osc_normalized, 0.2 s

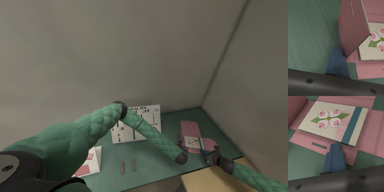R 662 -273 16, 57 53 -63, 68 -73 0, 0. L 660 -100 17, 77 -1 -64, -2 -100 0, 0. Base. Camera 141 25 908, 73 25 -64, 33 -94 0

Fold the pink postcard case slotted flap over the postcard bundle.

[0.000, -0.002, -0.001, 0.000, 0.000, 0.000, 1.00, 0.004, -0.036, -0.014, 0.000, 0.000, 0.000, 1.00, 0.000, 0.000, 0.000]
